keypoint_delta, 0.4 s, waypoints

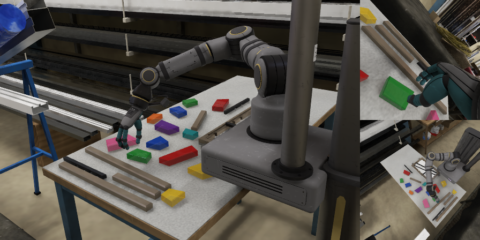R -176 518 1041, -2 100 0, -66 -1 -75, 36, tips 13 15 105, 18 63 105, 4 64 105. Base. Camera 575, -2 39 92, 100 4 0

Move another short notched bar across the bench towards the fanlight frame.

R351511449504500503502500493t500499500i500500500m500500500
